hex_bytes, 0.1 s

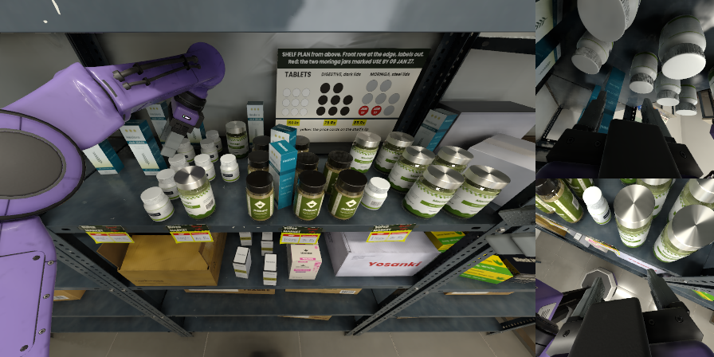R 393 252 169, -31 85 44, 82 0 57, 77. L -262 231 417, -59 79 -16, 39 10 -91, 63. Base. Head 0 40. Camera 1552, 0 64 77, 100 0 0

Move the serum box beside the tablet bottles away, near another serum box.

8008008008008008002E276E7BE8818657CA8E8542800800800800800
